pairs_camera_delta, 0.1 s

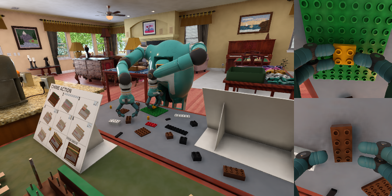R -114 114 903, 4 94 33, 100 -5 3, 42, tips 0 -30 130, 12 29 131, -12 29 131. L 47 67 1051, 4 94 35, -73 27 -63, 25, tips 0 23 129, 12 -19 131, -12 -19 130. Base. Camera 436, -4 -94 -33

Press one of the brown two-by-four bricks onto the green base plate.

R: position x=+0 y=+7 z=+5 rotation rx=-0.1 ry=-0.6 rz=+0.3 grip=+1 thumb thumb_x=+0 thumb_y=+1 thumb_z=+0 index index_x=+0 index_y=+0 index_z=+0 middle middle_x=+0 middle_y=+0 middle_z=+0 | L: position x=+0 y=+0 z=+0 grip=-15 thumb thumb_x=+0 thumb_y=-10 thumb_z=-5 index index_x=+0 index_y=+8 index_z=-4 middle middle_x=+0 middle_y=+7 middle_z=-3
